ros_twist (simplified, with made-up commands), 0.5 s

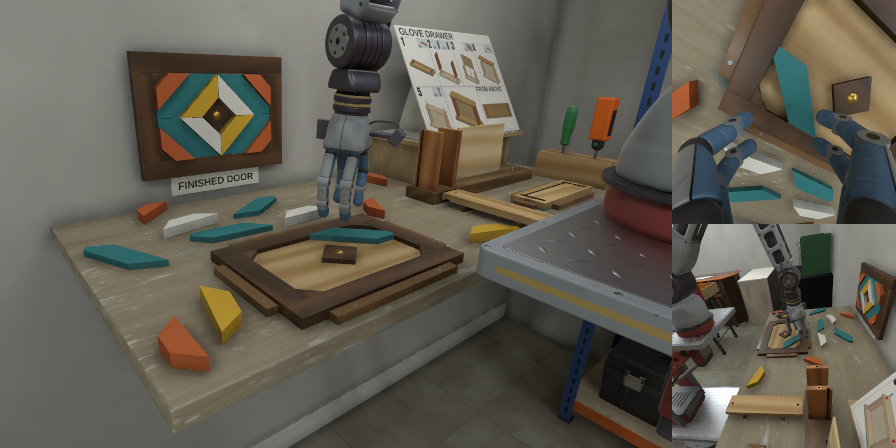R 696 49 62, 4 4 -100, -56 83 2, 70, tips 19 -42 147, 18 44 146, -18 42 147, -18 -42 146. Camera 158 526 287, 71 -62 -34, -64 -76 4

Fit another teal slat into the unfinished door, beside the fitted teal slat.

twist: {linear: {x: 0.196, y: 0.032, z: 0.001}, angular: {x: 0.01, y: 0.08, z: -1.37}}
gripper: {position: 0.068}
thumb: {thumb_x: 0.000, thumb_y: 0.000, thumb_z: 0.000}
index: {index_x: 0.000, index_y: -0.003, index_z: 0.000}
middle: {middle_x: 0.000, middle_y: 0.000, middle_z: 0.000}
ring: {ring_x: 0.000, ring_y: 0.000, ring_z: 0.000}
